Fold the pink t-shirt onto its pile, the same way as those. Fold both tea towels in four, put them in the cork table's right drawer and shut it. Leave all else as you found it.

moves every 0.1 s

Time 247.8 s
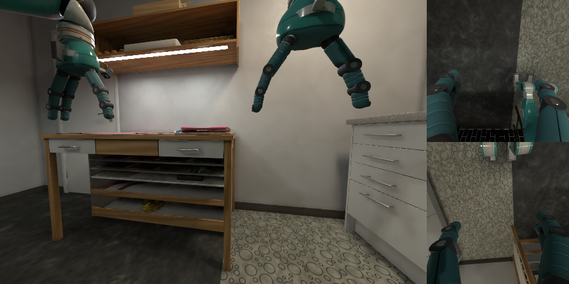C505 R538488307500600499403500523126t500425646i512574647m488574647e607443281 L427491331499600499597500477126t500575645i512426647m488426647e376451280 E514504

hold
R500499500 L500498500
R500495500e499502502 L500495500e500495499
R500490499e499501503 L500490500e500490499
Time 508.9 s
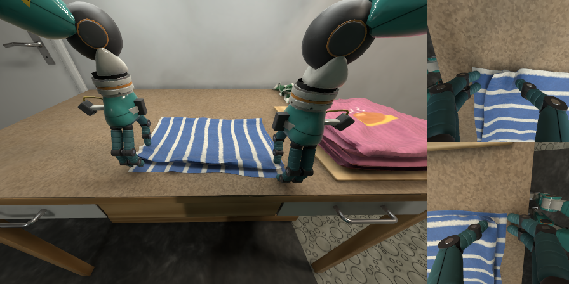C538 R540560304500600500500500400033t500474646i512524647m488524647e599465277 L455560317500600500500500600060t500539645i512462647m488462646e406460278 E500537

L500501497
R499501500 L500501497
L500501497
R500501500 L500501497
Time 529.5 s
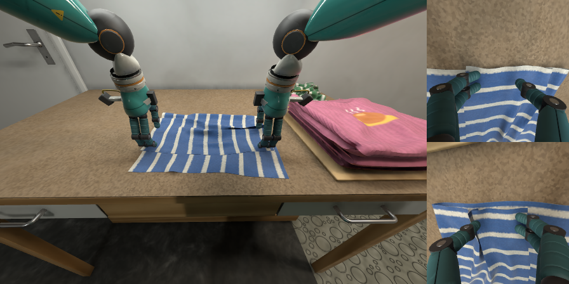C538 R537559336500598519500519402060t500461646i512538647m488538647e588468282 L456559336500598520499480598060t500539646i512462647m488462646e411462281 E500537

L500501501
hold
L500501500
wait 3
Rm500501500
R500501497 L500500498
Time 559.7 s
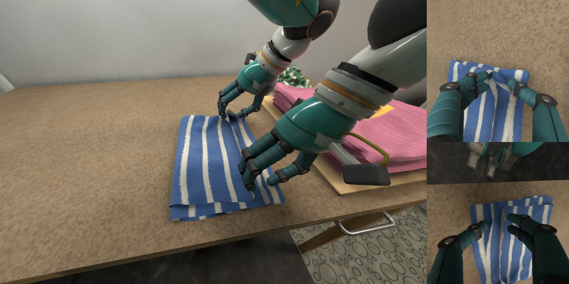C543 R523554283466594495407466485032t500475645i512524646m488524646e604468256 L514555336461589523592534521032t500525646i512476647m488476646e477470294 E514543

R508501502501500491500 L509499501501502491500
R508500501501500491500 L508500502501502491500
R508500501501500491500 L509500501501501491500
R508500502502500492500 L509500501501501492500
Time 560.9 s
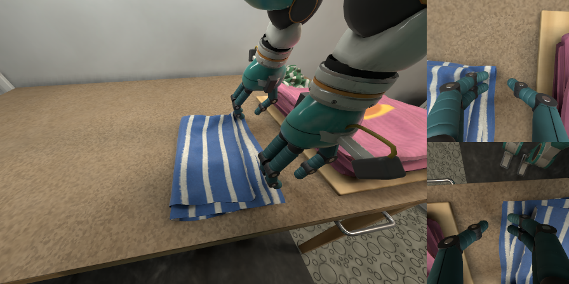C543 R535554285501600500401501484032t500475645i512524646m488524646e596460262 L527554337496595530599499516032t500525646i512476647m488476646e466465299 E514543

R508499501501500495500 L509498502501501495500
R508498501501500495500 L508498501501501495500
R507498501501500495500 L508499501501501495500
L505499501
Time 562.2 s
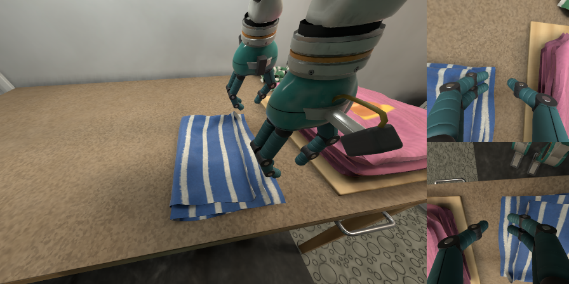C544 R531546286514599502402515484032t500475645i512524646m488524646e586453267 L524546338510596527598486514032t500525646i512476647m488476646e453459302 E514543

R477501497 L482500499
R477502497 L481501500
R481504498 L484504500
R485507498 L487507499
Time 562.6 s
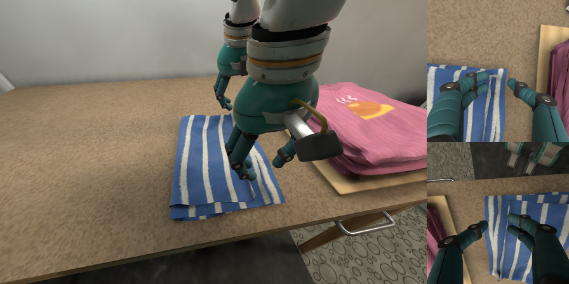C543 R521547285515599502402515484032t500475645i512524646m488524646e578455270 L516547338511596527598485514032t500525646i512476647m488476646e446458303 E514543

R490513498 L490514500
R493518499 L493519501
R496513499 L497514501
hold
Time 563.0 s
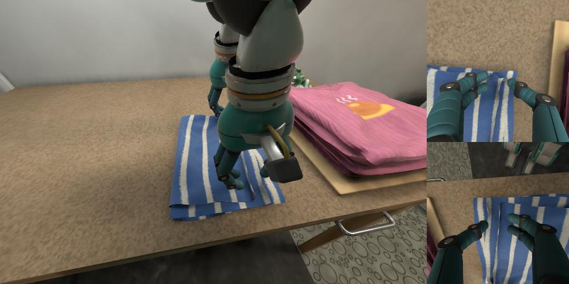C544 R518553284515599502402515484032t500475645i512524646m488524646e574460271 L513553338511596527598485514032t500525646i512476647m488476646e444461303 E514543

hold
L500500499
hold
R500503501 L500502500
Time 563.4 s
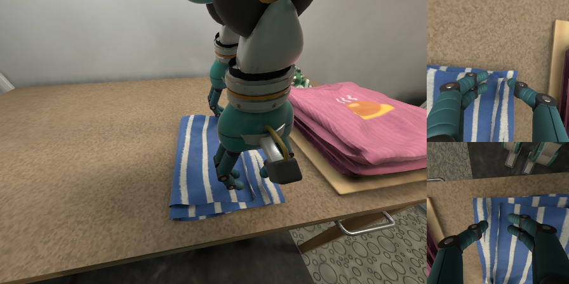C543 R518553284514599502402515484032t500475645i512524646m488524646e574460271 L513553338511596527598485514032t500525646i512476647m488476646e444461303 E514543

R500505501 L500504500
R500505500 L500506500
R500505499 L500505500
R500504499 L500504500
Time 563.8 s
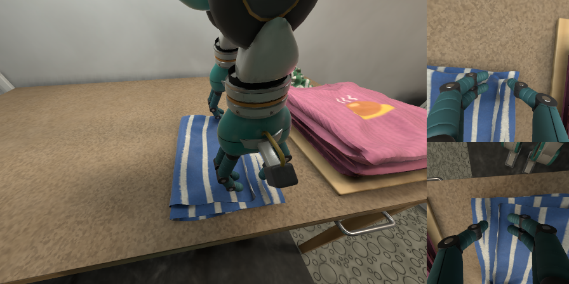C543 R518555284514599502402515484032t500475645i512524646m488524646e574462272 L513555338511596527598485514032t500525646i512476647m488476646e444462303 E514543

R500502500 L500504500
R500501500
R500501500 L500501501
hold
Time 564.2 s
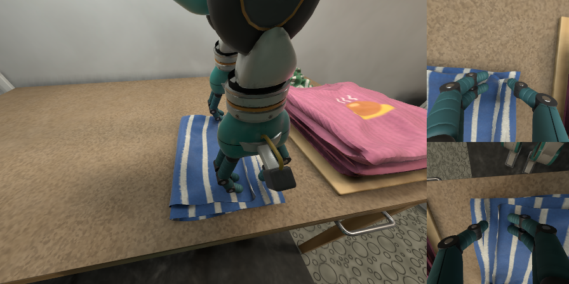C543 R518556284514599502402515484032t500475645i512524646m488524646e574462272 L513556338511596527598485514032t500525646i512476647m488476646e444463303 E514543

R501501500 L500501500
hold
R500500500
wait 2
R502500500 L501500501
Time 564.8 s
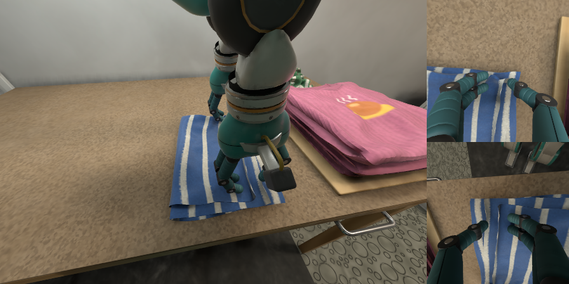C543 R518556284514599502402515484032t500475645i512524646m488524646e574462272 L513556338511596527598485514032t500525646i512476647m488476646e444463303 E514543

R504500500 L503500501
R506501500 L504501501
R507501500 L504501501
R507500500 L504501501
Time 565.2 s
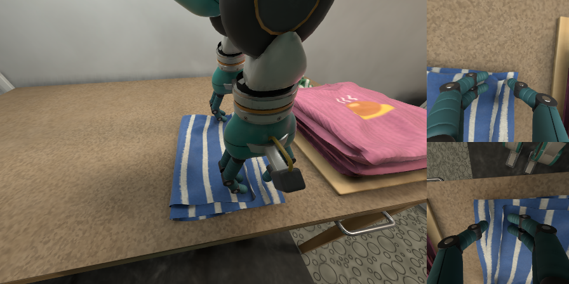C543 R520556284514599502402514484032t500475645i512524646m488524646e576462271 L514556338510596527598485514032t500525646i512476647m488476646e446464303 E514543

R507500500 L504500502
R507500499 L504500502
R506500499500500499500 L504500501
R506501500 L504500501
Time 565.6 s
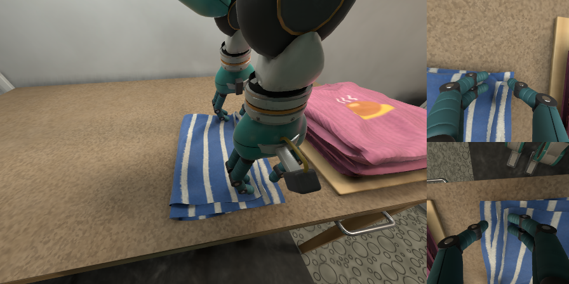C543 R523556284515599502402515484032t500475645i512524646m488524646e578462270 L516556339510596527598485514032t500525646i512476647m488476646e447465303 E514543

R507501500 L504500502
R506500500 L503500501
L502500500
hold
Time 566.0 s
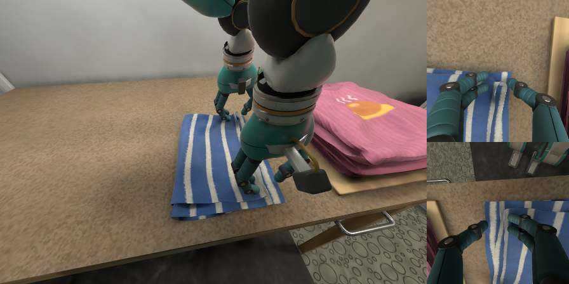C543 R525556284515599502402515484032t500475645i512525646m488524646e580461270 L517556339510596527598485514032t500525646i512476647m488476646e449465303 E514543

hold
hold
R500501500 L500501500
R500502500 L500502500
R500503500 L500503501
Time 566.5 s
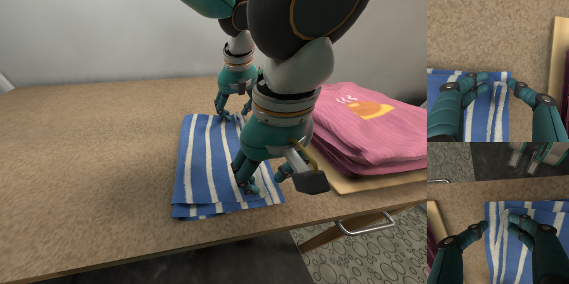C543 R525557284515599502402515484032t500475645i512524646m488524646e580462270 L517557340511596527598485514032t500525646i512476646m488476646e449465303 E514543

R500503500i500499500 L500503501
hold
R501501500i500500501 L500501500
Rm500500501
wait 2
R502501500 Li500498501m500499501
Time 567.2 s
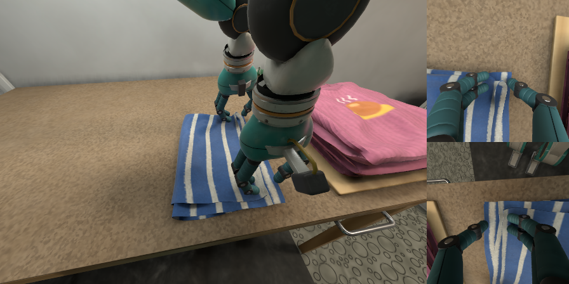C543 R525557284515599502402515484032t500475645i512524646m488523647e580462270 L517557340510596527598485514031t500525646i512477646m488477646e449466303 E514543

R504501500m500501500 L502501501
R505501499 L503501502
R506501499 Li500498501
R506501500 L502500502
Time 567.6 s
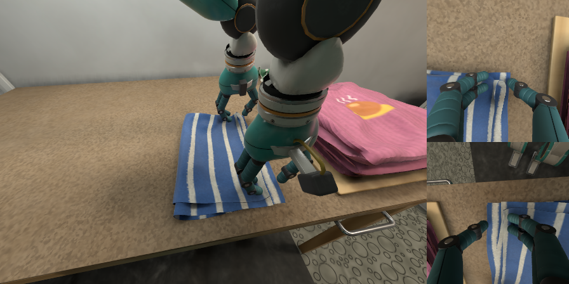C543 R527557284515599502402515484032t500475645i512524647m488524647e581462269 L518557340510596527598486514032t500525646i512476647m488476647e450466303 E514543

R506501500 L503500502
R506501499 L503501502
R506501499 L503500502
R506501500 L503500502
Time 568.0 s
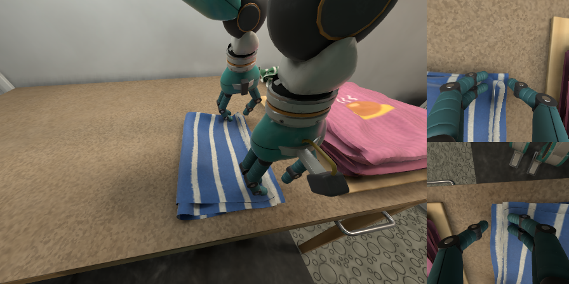C543 R529557284515599502402515484033t500475645i512525647m488524647e583461269 L519557341510596527598486514033t500525646i512475647m488475647e451466302 E514543

R506500500 L503500502
Ri500499500m500499500 Li500501500m500501500
R502501499 L501501501
Li500501499m500501499
hold
R501501500500500500500i500498500
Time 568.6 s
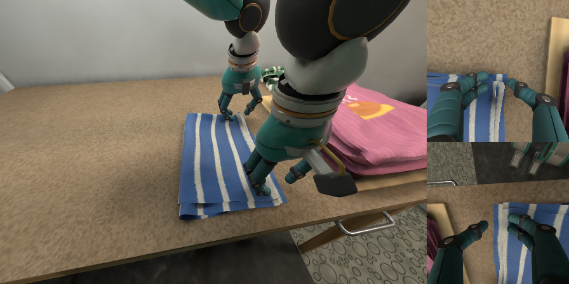C543 R530557283515599502402515484032t500475645i512525647m488524647e584461268 L520557341510596527598485514032t500525646i512476647m488476646e451467302 E514543

hold
hold
hold
R500482500t500495501i500504500m500505500 L500481500t500505500i500495500m500494501
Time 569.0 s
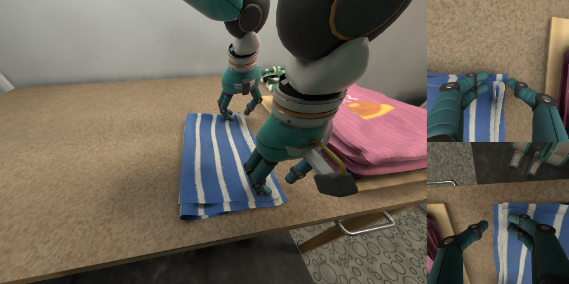C543 R531556283515599502402515484032t500475645i512524647m488524647e584461268 L519557341510596527598485514032t500525646i512476646m488476646e451467302 E514543

R500464500500499500500i500505500 L500463500500499500500m500493501
R500461501501495499500 L500461500500495498500m500495500
R500471500501490498500t500498500 L499472499499491497500m500498500
R502475503501487498500 L499476500498488496500
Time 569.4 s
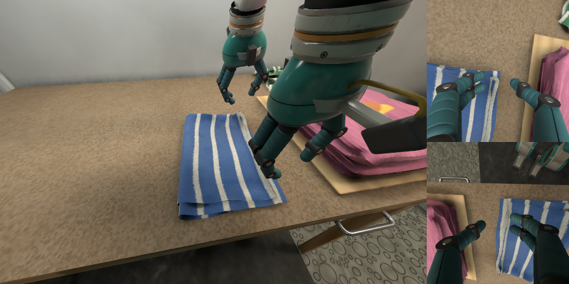C543 R531541284516599505405517474041t500470646i512529647m488529647e586451266 L519541341511596527596482524042t500530646i512471646m488471647e448458303 E514543

R503476506502485498500 L498476500499486496500
R504477508502485498500 L497477500499485496500
R505478510502485498500 L497477500499485496500
R507479512502485498500e504482494 L496479501499485495500
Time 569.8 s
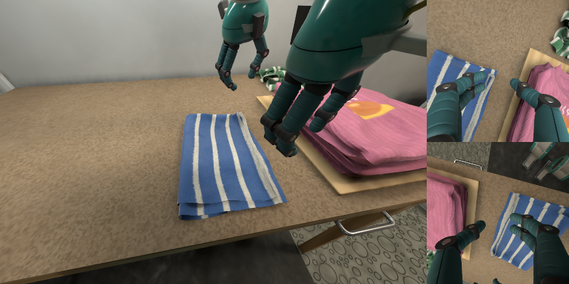C543 R533531288517598512414520454042t500470646i512529647m488529647e589444264 L518531341511595529586477545042t500530646i512471646m488471647e445452302 E514543

R508479514502485497500e504483493 L495479501499486495500
R509481516501485497500e506488493 L494481501499486496500
R510481519502485498500 L494480501500485496500
R512484521502485498500 L493485500499485496500
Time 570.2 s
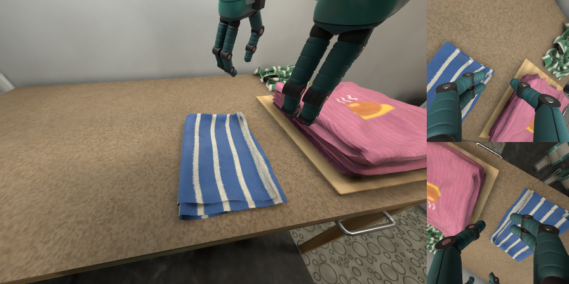C543 R537522296516597519427525436042t500470646i512529647m488529647e591438261 L515522342511595530572472563042t500530646i512471646m488471647e442447302 E514543

R513484523502484498500 L493484501499486496500
R514486525502484497500 L492485502499486496500
R515488527502485497500 L491487502499485495500e492490497
R516489529502485498500 L491489501499485495500
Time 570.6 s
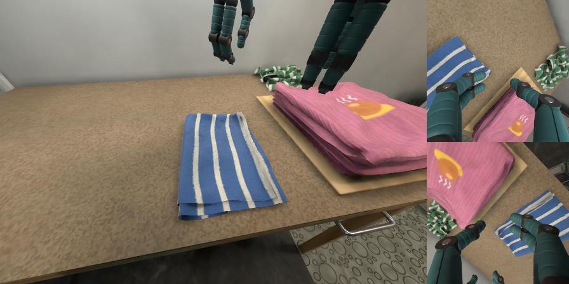C544 R543516307514596525445529421042t500470646i512529647m488529647e595436257 L512516342510594532554468578042t500530646i512471646m488471647e438443301 E514543

R517490530502485498500 L490490502499486496500
R518493532502485497500 L489494501499486496500
R519494535502485497500 L489494502499486496500
R520496537502484498500 L488495502499485496500
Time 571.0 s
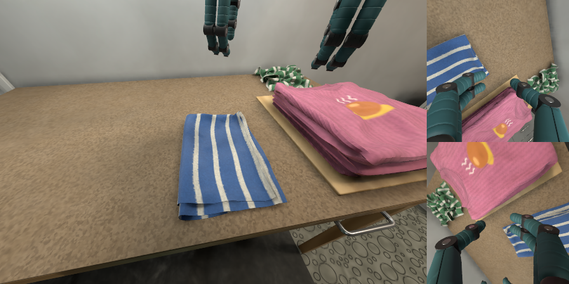C543 R551513322511595531466533412042t500470646i512529647m488529647e598438256 L507513343509594532534466588042t500530646i512471646m488471647e434440300 E514543

R520498535502485498500e502506501 L489497502499486496500
R512499521501491499500 L493499501500492497500
R504499507
L499500500
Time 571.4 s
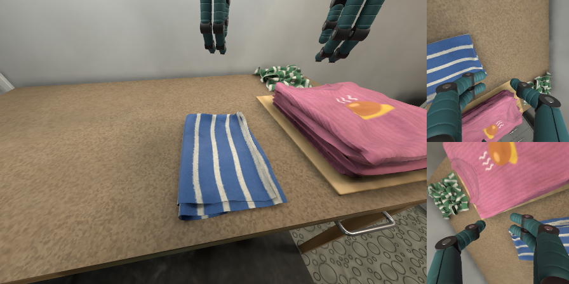C544 R556512330508594533476534409042t500470646i512529647m488529647e599439257 L504512343509594533523466591042t500530646i512471646m488471647e431440300 E514543

R500500499
hold
hold
R500501501 L500501501
R500502501
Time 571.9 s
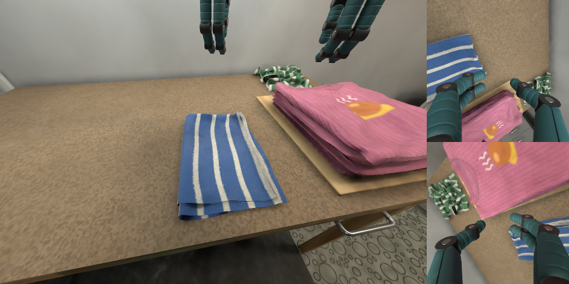C543 R555512330508594533476534409042t500470646i512529647m488529647e598439257 L504512344509594533524466591042t500530646i512471646m488471647e431440300 E514543

L501501501
R500501500
L500500500
hold
hold
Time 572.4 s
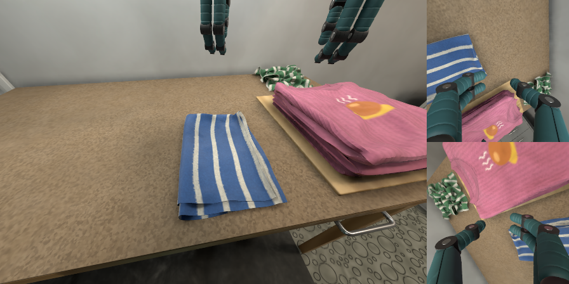C543 R555513330508594533476534409042t500470646i512529647m488529647e598440257 L504513344509594533524466591042t500530646i512471646m488471647e431440300 E514543

B501497502
B503492504
B506488506
B508484508
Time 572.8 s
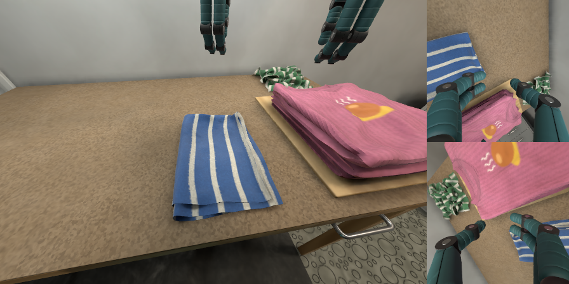C543 R555513330508594533476534409042t500470646i512529647m488529647e598440256 L504513344509594533524465591042t500530646i512471646m488471647e430440300 E514543

B509479511
B511475513
B512473515
B514470516
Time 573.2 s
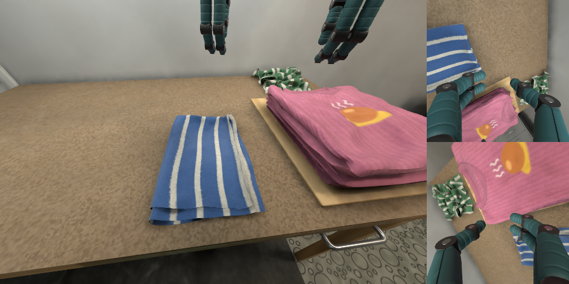C543 R555513330508594533476534409042t500470646i512529647m488529647e598440257 L504513344509594533524465591042t500530646i512471646m488471647e431440300 E514543

B515467517
B516465518
B516465519
B517464520
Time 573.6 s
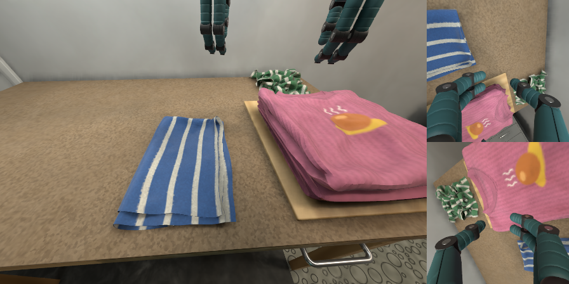C543 R555513330508594533476534409042t500470646i512529647m488529647e598440257 L504513344509594533524466591042t500530646i512471646m488471647e431440300 E514543

B517464520
B517464519
B516465518
B515466517
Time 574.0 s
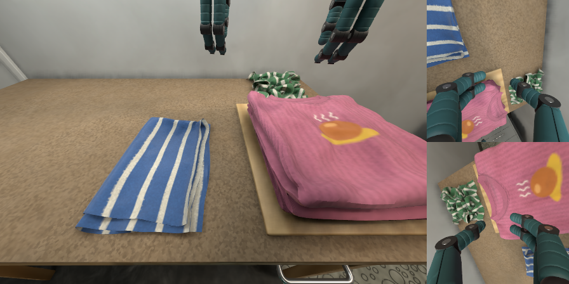C544 R555513330508594533476534409042t500470646i512529647m488529647e597440256 L504513344509594533524466591042t500530646i512471646m488471647e429440300 E514543

B514469517
B513472516
B512475514
B510478511
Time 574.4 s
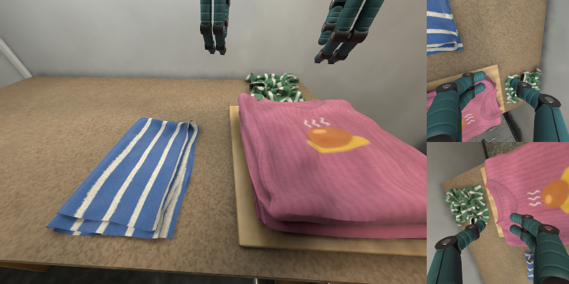C544 R555513330508594533476534409042t500470646i512529647m488529647e597440256 L504513344509594533524466591042t500530646i512471646m488471647e430440300 E514543

B508482509
B506486507
B504490505
B502495503
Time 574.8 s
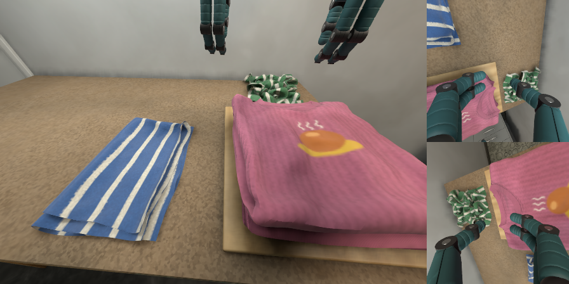C544 R555513330508594533476534409042t500470646i512529647m488529647e598440256 L504513344509594533524466591042t500530646i512471646m488471647e431440300 E514543

R499500500
B501499500
B501498501
B501498502
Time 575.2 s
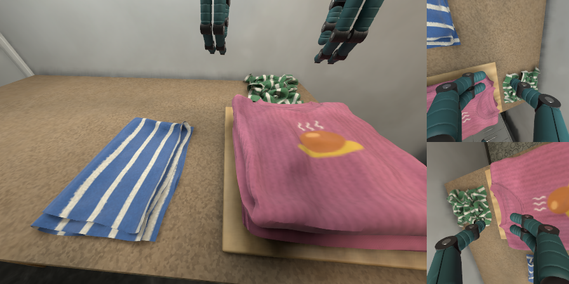C544 R555513330508594533476534409042t500470646i512529647m488529647e598440257 L504513344509594533524466591042t500530646i512471646m488471647e431440300 E514543

B501497502
B502495502
B502495502
B503494503
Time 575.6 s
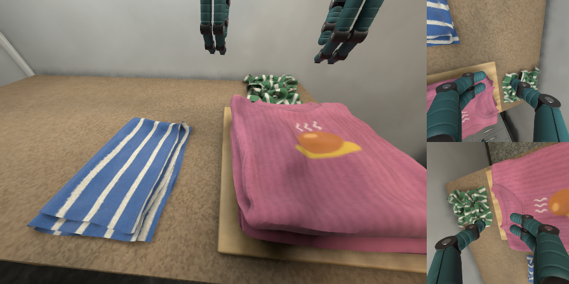C543 R555513330508594533476534409042t500470646i512529647m488529647e598440257 L504513344509594533524466591042t500530646i512471646m488471647e431440300 E514543

B503494503
B503493504
B503493504
B504492504
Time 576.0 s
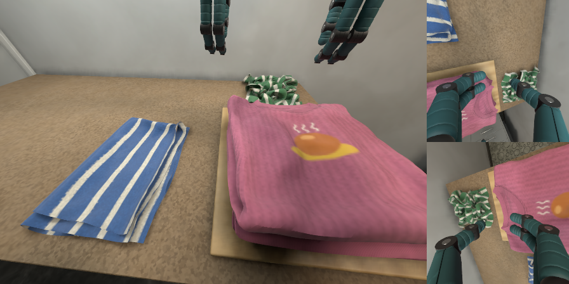C543 R555513330508594533476534409042t500470646i512529647m488529647e598440257 L504513344509594533524466591042t500530646i512471646m488471647e431440300 E514543

B504491504
B504491505
B504491505
B504491505
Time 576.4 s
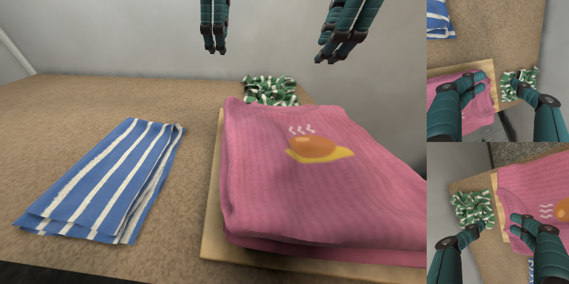C543 R555513330508594533476534409042t500470646i512529647m488529647e598440256 L504513344509594533524466591042t500530646i512471646m488471647e431440300 E514543

B504491505
B504490505
B504490505
B504490505
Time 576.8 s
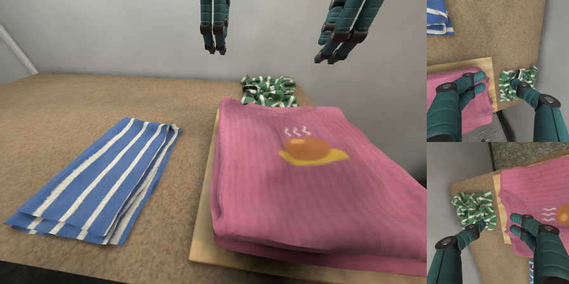C543 R555513330508594533476534409042t500470646i512529647m488529647e598440257 L504513344509594533524466591042t500530646i512471646m488471647e431440300 E514543

B505491505
B505491505
B504491505
B503491505
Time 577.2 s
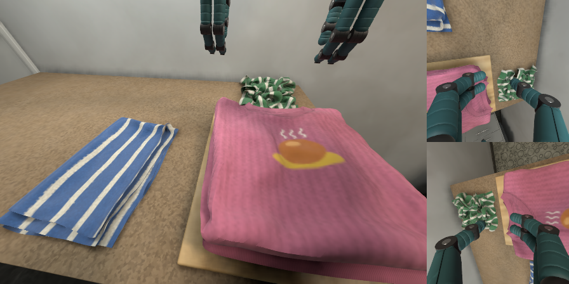C544 R555513330508594533476534409042t500470646i512529647m488529647e598440256 L504513344509594533524466591042t500530646i512471646m488471647e431440300 E514543

B503492504
B504492504
B504493504
B503493504
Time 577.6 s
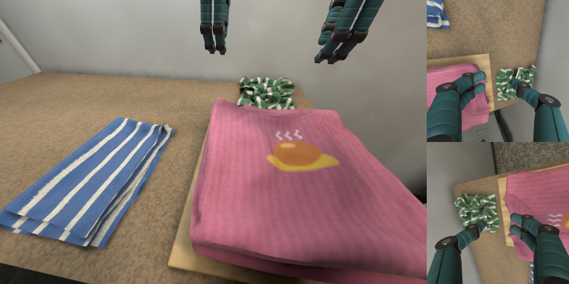C544 R555513330508594533476534409042t500470646i512529647m488529647e598440256 L504513344509594533524466591042t500530646i512471646m488471647e431440300 E514543

B502494503
B502495503
B502495502
B502496502
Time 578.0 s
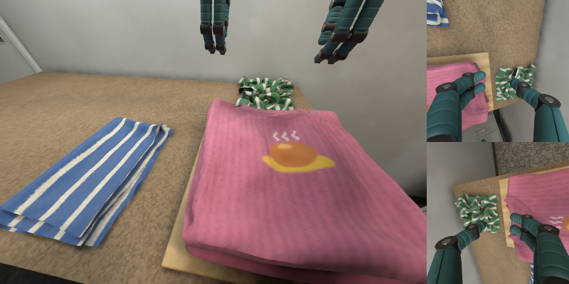C543 R555513330508594533476534409042t500470646i512529647m488529647e598440257 L504513344509594533524466591042t500530646i512471646m488471647e431440300 E514543

B502497502
B501498501
B500498500
hold
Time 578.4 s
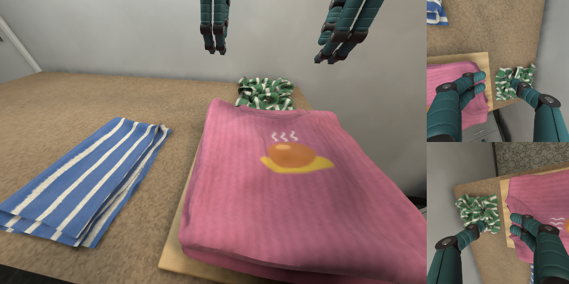C543 R555513330508594533476534409042t500470646i512529647m488529647e598440257 L504513344509594533524466591042t500530646i512471646m488471647e431440300 E514543

hold
hold
hold
hold
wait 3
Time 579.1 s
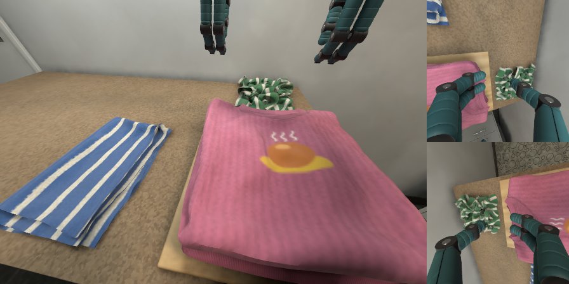C543 R555513330508594533476534409042t500470646i512529647m488529647e598440257 L504513344509594533524466591042t500530646i512471646m488471647e431440300 E514543

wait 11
E494493
E475474
E453452
E442442
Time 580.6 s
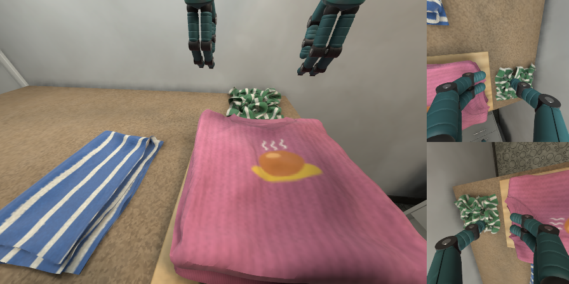C538 R546515334505594534484534407042t500470646i512529647m488529647e596442264 L494515343506594534516466593042t500530646i512471646m488471647e425442292 E509538

E453453
hold
hold
hold
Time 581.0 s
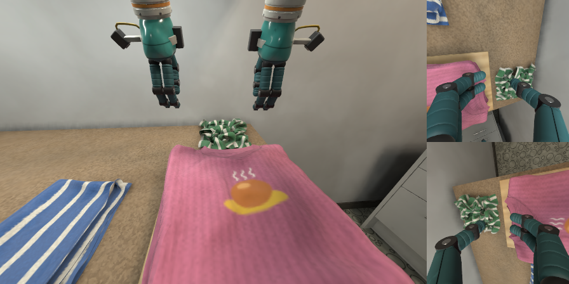C529 R529519338500594534499534406042t500470646i512529647m488529647e589445278 L476518339501594534501466594042t500530646i512471646m488471647e416446278 E500529

hold
hold
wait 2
R500507500499500500500e505515505 L500507500499500500500e497511505
R500521500498500500500e511540514 L500521500498500500500e491531513
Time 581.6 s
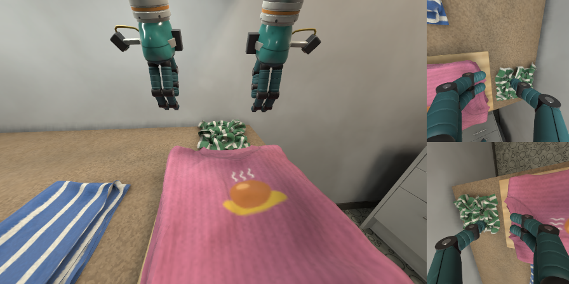C529 R528520338500594533500533406042t500470646i512529647m488529647e589447279 L476520339501594533500467594042t500530646i512471646m488471647e415446279 E500528

R500533500497500500500e515557520 L499533500497500500500e487547520
R500528502e515557518 L500529501e485550519
R500518501e513550514 L500519501e487547515
R500511499502501500500e510543511 L500511499502500500500e490543512
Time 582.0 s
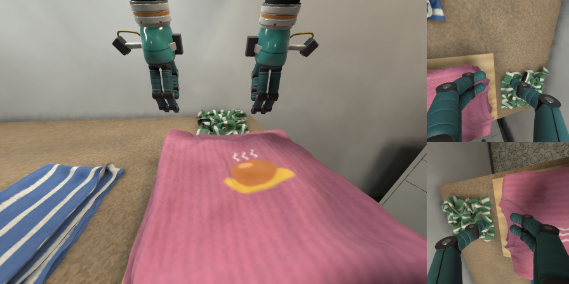C529 R528520339500595531500531405042t500470646i512529647m488529647e595458287 L476520339501595532500468595042t500530646i512471646m488471647e409455287 E500529

R500507499503501500500e507539510 L500506499502500500500e492540510
R500499501e504528507 L500498501503500500500e495530507
R501495501e501513503 L500495501e499515503
R500495500501500500500
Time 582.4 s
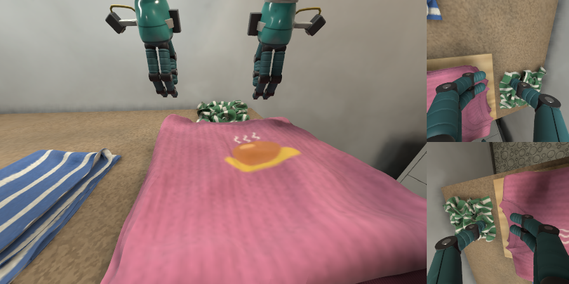C529 R529512340500594534499534406042t500470646i512529647m488529647e597464291 L476511340501594535500465594042t500530646i512471646m488471647e407461291 E500529

hold
hold
R501503516496498499500t500502500i500498500m500498500 L507502514496498500500t500498500i500501500m500502500
R503503530494496499500t500503499i500497499 L513502527494497500500t500497500i500502500
